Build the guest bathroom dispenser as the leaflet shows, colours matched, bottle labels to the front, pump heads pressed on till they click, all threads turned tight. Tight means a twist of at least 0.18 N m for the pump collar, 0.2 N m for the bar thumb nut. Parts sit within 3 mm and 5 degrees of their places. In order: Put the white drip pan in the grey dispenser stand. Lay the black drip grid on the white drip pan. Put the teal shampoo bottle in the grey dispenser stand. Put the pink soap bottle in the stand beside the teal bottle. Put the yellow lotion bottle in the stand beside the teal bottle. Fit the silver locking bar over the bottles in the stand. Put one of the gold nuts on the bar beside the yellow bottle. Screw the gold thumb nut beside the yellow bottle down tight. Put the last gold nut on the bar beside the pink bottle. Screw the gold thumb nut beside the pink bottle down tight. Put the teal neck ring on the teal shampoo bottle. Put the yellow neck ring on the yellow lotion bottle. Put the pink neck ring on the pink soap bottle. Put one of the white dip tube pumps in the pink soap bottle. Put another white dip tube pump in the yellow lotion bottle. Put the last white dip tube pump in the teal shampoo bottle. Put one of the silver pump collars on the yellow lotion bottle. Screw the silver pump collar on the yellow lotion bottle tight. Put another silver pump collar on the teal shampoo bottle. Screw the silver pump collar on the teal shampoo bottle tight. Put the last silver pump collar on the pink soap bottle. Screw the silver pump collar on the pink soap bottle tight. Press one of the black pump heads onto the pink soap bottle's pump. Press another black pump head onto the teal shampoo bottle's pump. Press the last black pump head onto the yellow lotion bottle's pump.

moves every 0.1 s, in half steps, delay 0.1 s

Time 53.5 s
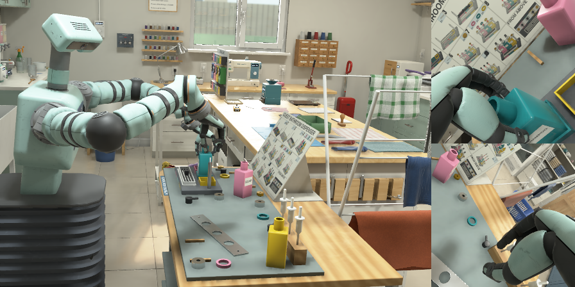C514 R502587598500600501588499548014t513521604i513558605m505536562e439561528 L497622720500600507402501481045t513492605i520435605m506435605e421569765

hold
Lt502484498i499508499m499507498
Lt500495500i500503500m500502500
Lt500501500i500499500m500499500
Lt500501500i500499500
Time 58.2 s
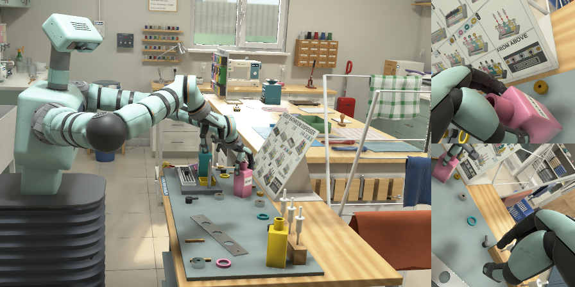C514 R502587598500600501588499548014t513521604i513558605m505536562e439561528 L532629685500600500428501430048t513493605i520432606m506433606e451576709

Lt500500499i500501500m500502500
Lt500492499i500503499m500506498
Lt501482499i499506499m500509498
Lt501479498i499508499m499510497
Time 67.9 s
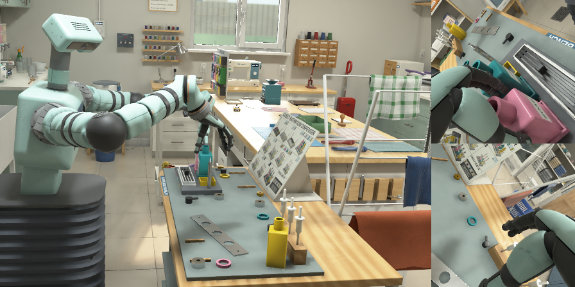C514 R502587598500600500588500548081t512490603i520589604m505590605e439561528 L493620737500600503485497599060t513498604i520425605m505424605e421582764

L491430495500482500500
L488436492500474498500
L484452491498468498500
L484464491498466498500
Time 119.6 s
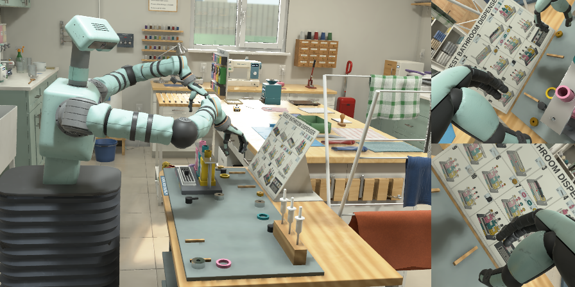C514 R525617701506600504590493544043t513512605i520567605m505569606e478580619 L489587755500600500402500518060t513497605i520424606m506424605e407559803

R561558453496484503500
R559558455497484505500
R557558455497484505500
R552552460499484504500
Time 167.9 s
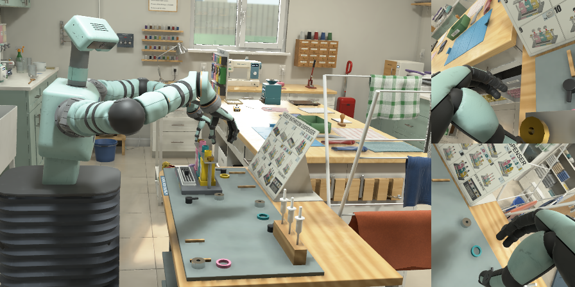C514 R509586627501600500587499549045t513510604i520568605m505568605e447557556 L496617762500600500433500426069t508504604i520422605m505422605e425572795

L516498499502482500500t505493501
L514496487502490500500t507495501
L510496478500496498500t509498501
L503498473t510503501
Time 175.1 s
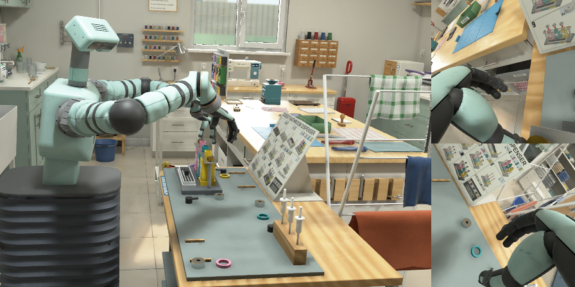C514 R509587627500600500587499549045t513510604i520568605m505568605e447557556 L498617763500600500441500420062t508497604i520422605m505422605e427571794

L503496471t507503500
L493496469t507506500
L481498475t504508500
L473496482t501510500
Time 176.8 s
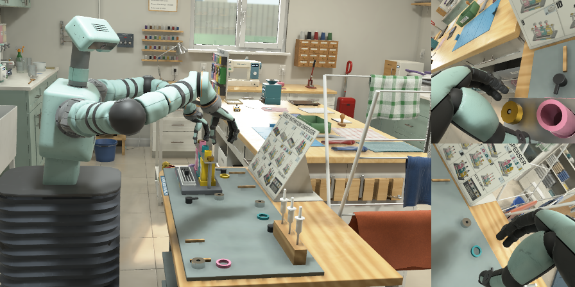C514 R510587626500600500587499549045t513510604i520568605m505568605e446557556 L491617752500600500441500419055t513494604i520427605m505427605e430569792

Lt500495500i500505500m500505500
Lt500495500i500505500m500505500
L498498498t500495500i500505500m500505500
Lt500496500i500505500m500505500
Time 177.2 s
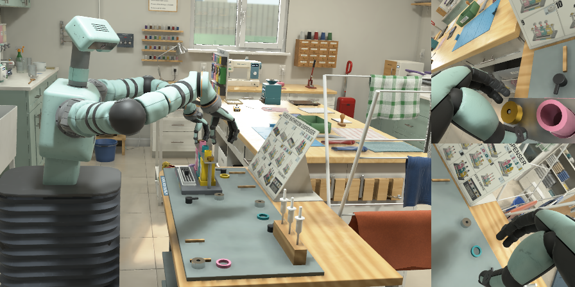C514 R510587626500600500587499549045t513510604i520568605m505568605e446557556 L491617752500600500441500419043t513489604i520433605m505432605e430569792

Lt500496500i500505500m500505500
Lt500496500i500505500m500505500
Lt500496500i500505500m500505500
Lt500496500i500505500m500505500
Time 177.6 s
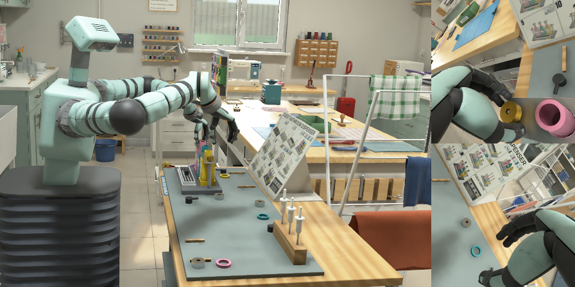C514 R510587626500600500587499549045t513510604i520568605m505568605e446557556 L491617752500600500441500419033t513484604i520439605m505438605e430569791

Lt500496500i500505500m500505500
Lt500496500i500505500m500505500
Lt500496500i500505500m501505500
Lt500496500i500505500m501505500
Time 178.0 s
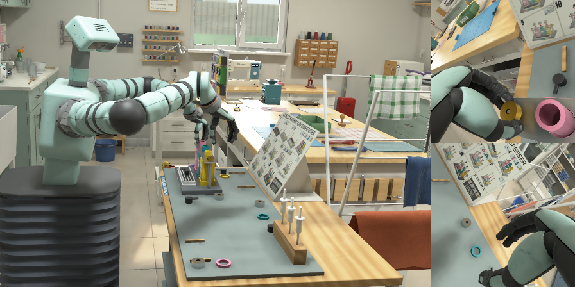C514 R510587626500600500587499549045t513510604i520568605m505568605e446557556 L491617752500600500441500419023t513480604i520444605m505444605e430569791

Lt500501500i500502500m500501500
Lt500491498i499505498m499504498
Lt501481494i498509497m499508496
L498498500500504500500t502474491i498512496m499512495
L498496500500530500500t502476491
L496496501500558500500t502475491i498512496m500512495
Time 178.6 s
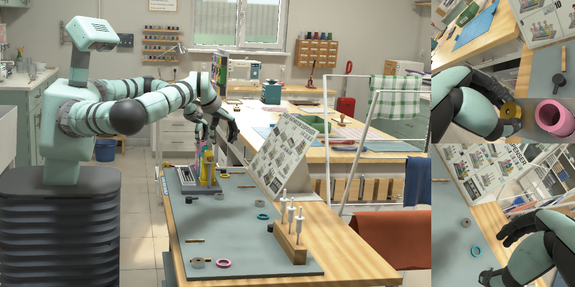C514 R510587626500600500587499549045t513510604i520568605m505568605e446557556 L491618752500600500440500420018t513478604i520447605m505446605e430569792

L496496503500572500500
L498496502500574500500t502476491
L498496500500574500500t501476491
L498496500500568498500
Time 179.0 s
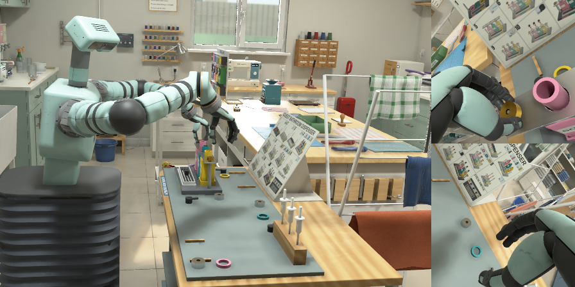C514 R509587627500600500587499549045t513510604i520568605m505568605e446557556 L491618752499600501406499465017t514477604i520447605m505447605e417575799

L498496500500542498500
hold
hold
hold
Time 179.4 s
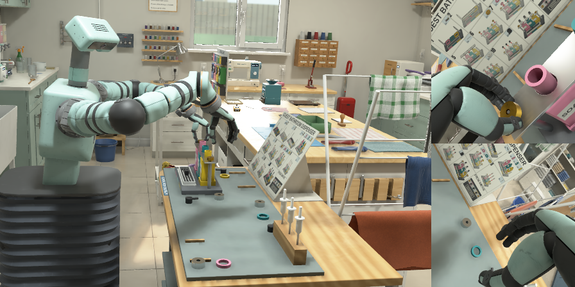C514 R509587627500600500587499549045t513510604i520568605m505568605e446557556 L491618752500600501401500490017t514477604i520447605m505447605e414575801

L498496500498526500500
L498496500498552500500
L496496501500560500500e481512507
L496496501500562500500
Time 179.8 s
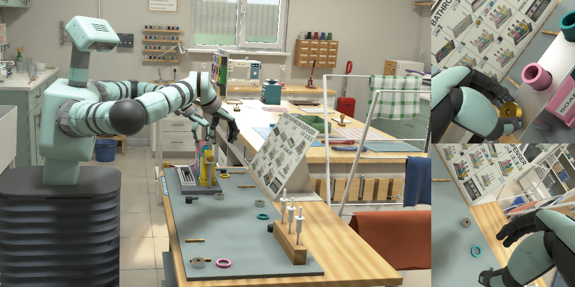C514 R510587627500600500587499549045t513510604i520568605m505568605e447557556 L491618752500600500400500509017t514477604i520447605m505447605e411575802

L498496498500562500500
L498496498500556498500t499476491
L498496498500536498500
hold
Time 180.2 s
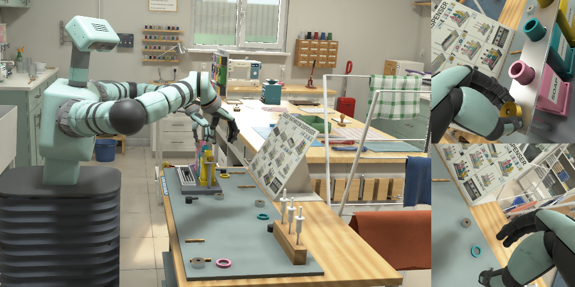C514 R510587627500600500587499549045t513510604i520568605m505568605e446557556 L491618752500600501414500552017t515477604i520447605m505447605e409578803

hold
hold
L498496500500522500500
L498496500500542500500
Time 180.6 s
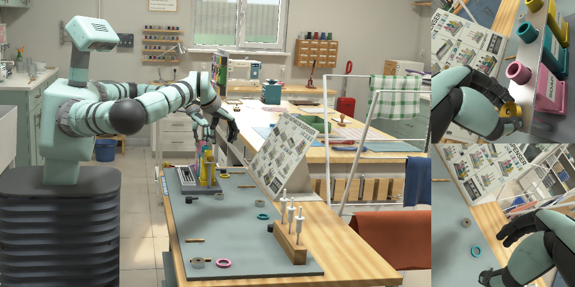C514 R510587627500600500587499549045t513510604i520568605m505568605e446557556 L491618752500600501417500556017t515477604i520447605m505447605e410578803

L498496498500550500500t497476491
L496496499500548500500
L498496498500530500500
hold
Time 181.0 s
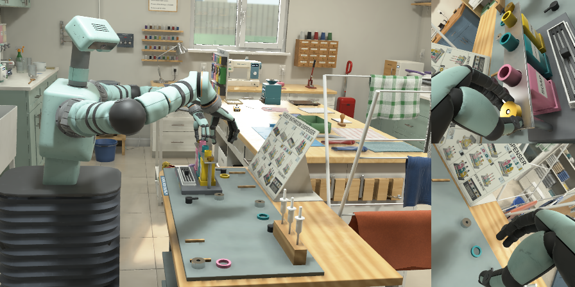C514 R510587627500600500587499549045t513510604i520568605m505568605e446557556 L491618752501600500441500581017t515477604i520447605m505447605e413581801

hold
hold
L496496501500522500500
L496496501500544500500
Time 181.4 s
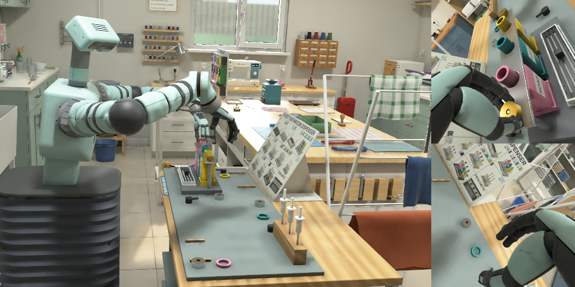C514 R510587627500600500587499549045t513510604i520568605m505568605e446557556 L491618752500600500444500583017t515477604i519447605m505447605e413581801

L498496500500550500500t495476491
L496496499500546500500
L496496499502530500500
Lt492476491
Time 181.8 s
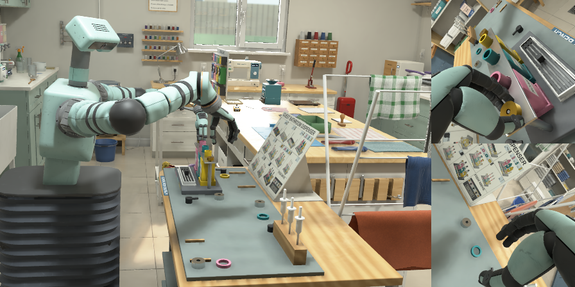C514 R510587627500600500587499549045t513510604i520568605m505568605e446557556 L491618752500600500475500597017t517477604i519447605m505447605e419583798

hold
hold
L496496501500532500500
L496496501500558500500t490476490
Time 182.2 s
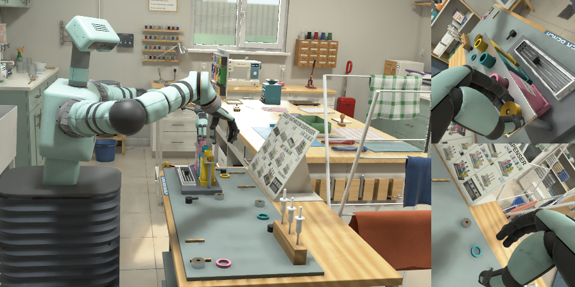C514 R510587627500600500587499549045t513510604i520568605m505568605e446557556 L491618752500600501479500598017t517477604i519447605m505447605e420583797

L498496500500542500500
hold
Lt488477490i499513495
hold
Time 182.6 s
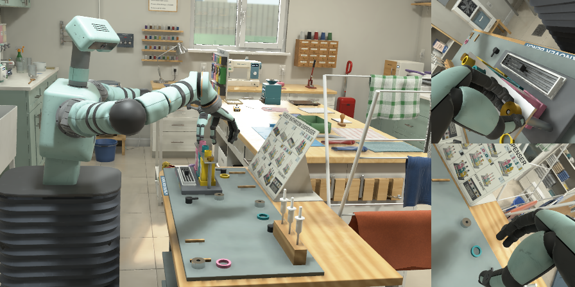C514 R510587626500600500587499549045t513510604i520568605m505568605e446557556 L491617752501600500506500600017t518477604i519446606m505447605e426584794

L498496500500506500500
L498496500500520500500
L498496500500532500500i498511496
L500496500500524500500
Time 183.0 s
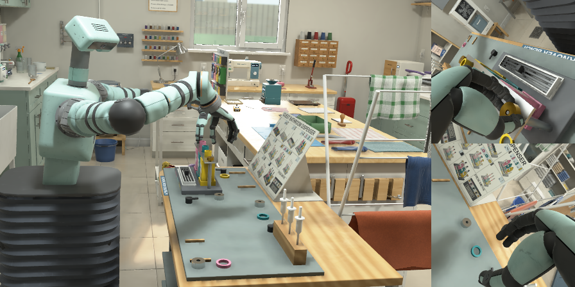C514 R509587627501600500587499549045t513510604i520568605m505568605e446557556 L491618752501600500515500599016t518476604i520448605m504446605e428583792

hold
hold
Lt496478492
hold
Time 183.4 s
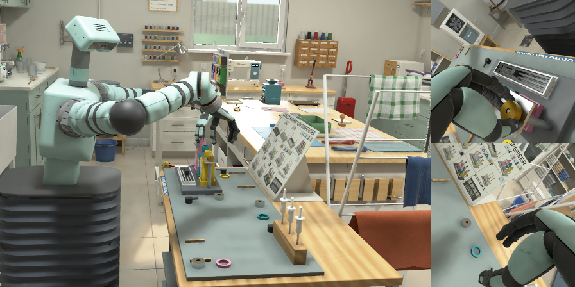C514 R510587627500600500587499549045t513510604i520568605m505568605e446557556 L491617752500600500522500598017t509476603i521447605m504446605e429583791

hold
Rt500497501i500504501m500504500 Lt498488497i499506499m500506498
Lt500499500i500499500m500500501
Rt500497500i500503500 Lt500501500m500499500
L496498499i500498500m500498500
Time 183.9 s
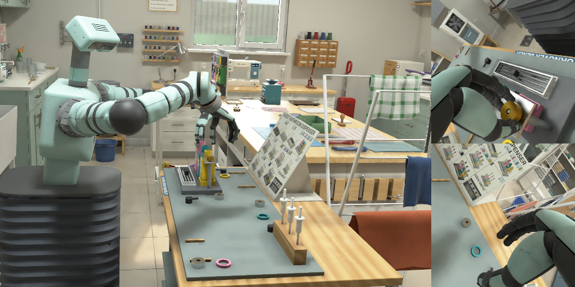C514 R510587627500600500587499549051t513508605i520571606m505571605e446557556 L491617752500600500522500598019t509478604i521446605m504446606e429583791

Lt500501499i500498500m500498499
Lt500502500i500497500m500497500
Lt501508500i500491500m501491500
Lt503512500i499489500m501489500
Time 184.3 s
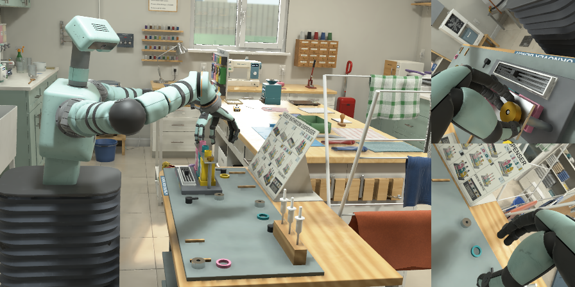C514 R509587627500600500587499549052t512507604i520571605m505572605e446557556 L491617752500600500522500598025t509480604i521443605m504443605e429583791

Lt503508500
hold
Lm501496500
Lm501496500
R506510501500502500500 L498486498
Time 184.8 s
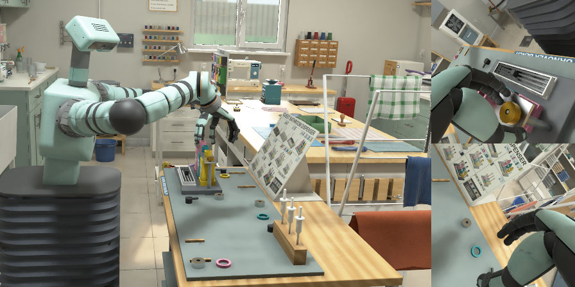C514 R510587627500600500587499549052t512507604i520571605m505572605e446557556 L491618752500600500522500598043t512489604i520433605m505434605e429583791

R523532502500508500500 L500464500500498500500m500497500
R539556505500512500500 L500454502500490500500
R550576509500514500500 L498456502500480500500m500501500
R555584511500516500500 L496464503500472500500
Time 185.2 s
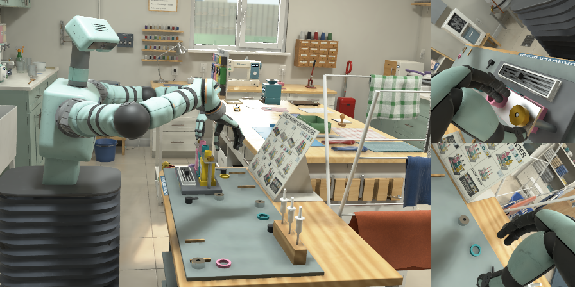C514 R515594627500600500589500545052t512507604i520571605m505572605e450561558 L491612752500600500519500598045t512489604i520433605m506431605e429580792

R557586510500518498500 L494470503500466500500
R558588508500518498500 L494474503498464500500
R558590508500518498500 L496478503498464500500
R559590510500518498500 L496478503500464500500
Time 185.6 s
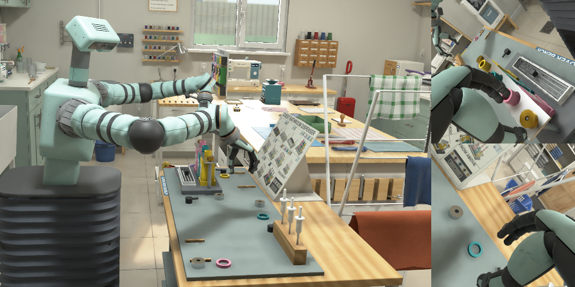C514 R528614630499600500594501533052t512507604i520571605m505572605e458572564 L491605752500600500494500600044t512489604i520433605m506432605e424577796

R559588510499518496500 L496478503500464500500
R554582509499516496500 L496480503498464500500
R546570506500514498500 L494480503500462500500
R531556505500510498500 L494480501500462500500
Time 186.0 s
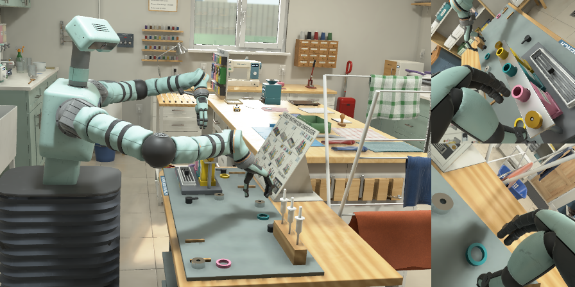C514 R541633632499600500598501520052t512507604i520571605m505572605e465584575 L490601753500600500467500594044t512489604i520433605m506432605e418574799

R514544502499506496500 L496480501500464498500
R504528499 L496478501500464498500
L494478501498464500500
L496480501498464500500
